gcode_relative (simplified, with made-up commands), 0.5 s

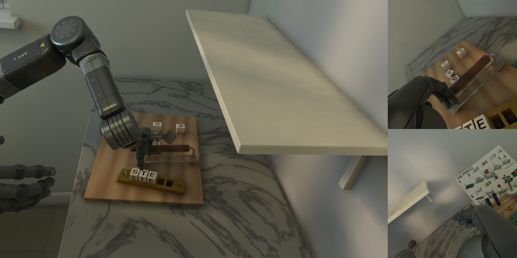R 371 -137 349, 52 78 -34, 83 -56 -1, 96, tips 15 -12 123, 21 106 124, 4 106 125, -13 107 122, -28 104 102. L 530 183 90, 9 10 -99, -10 -99 -11, 40, tips 15 -19 125, 24 -74 126, 6 -75 126, -10 -40 66, -21 -39 60. Base. Camera 578 -512 691, 9 82 -57, 99 -2 13

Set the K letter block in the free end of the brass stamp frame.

T1 G91 G1 X0.0 Y0.4 Z0.0
T2 G91 G1 X-14.3 Y67.3 Z20.4 A-4.2 B-0.2 C17.2 S30.5
T2 M100 (thumb) 0.4 -5.7 -0.5
T2 M100 (index) 0.0 4.1 0.0
T2 M100 (middle) 0.0 4.1 -1.0
T2 M100 (little) -0.3 -0.1 -1.0
